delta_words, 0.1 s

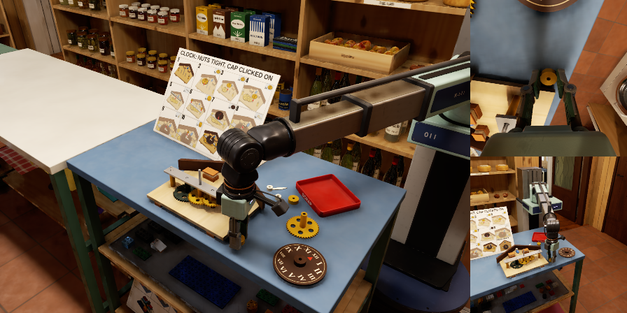R 10 596 615, 0 100 0, -40 0 -92, 26. Base. Camera 621, 0 53 85, 100 0 0

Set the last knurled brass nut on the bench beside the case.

R down 7 tipaway 0 close 8
